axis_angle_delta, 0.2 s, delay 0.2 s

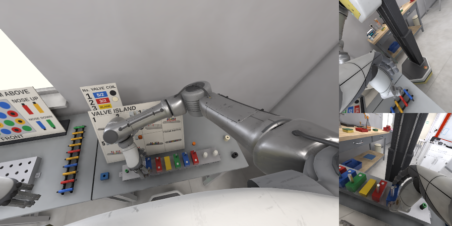R 328 55 74, -3 -38 -92, -100 2 3, 55, tips 13 15 134, 26 84 135, 7 90 136, -11 47 60. L 256 464 202, 0 0 -100, 36 93 0, 45, tips 14 -20 134, 26 -81 136, 6 -81 135, -11 -44 71. Base. Head -11 54. Camera 125 -10 752, 57 -11 -81, -19 -98 0

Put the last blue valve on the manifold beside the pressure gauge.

right position: 0.0 0.0 -1.0; rotation: 0.38 -0.93 -0.05 0.2; gripper: 4.0; thumb: 0.1 2.1 -0.3; index: -0.2 -0.6 -0.1; middle: 0.0 -1.3 -0.3; ring: 0.0 0.0 0.0
left position: 0.0 0.0 0.0; rotation: -0.97 -0.21 0.07 0.1; thumb: 0.0 0.1 0.0; index: 0.0 0.0 0.0; middle: 0.0 -0.1 0.0; ring: 0.0 0.0 0.0
base: 0.0 0.0 0.0
head: 0.1 0.0
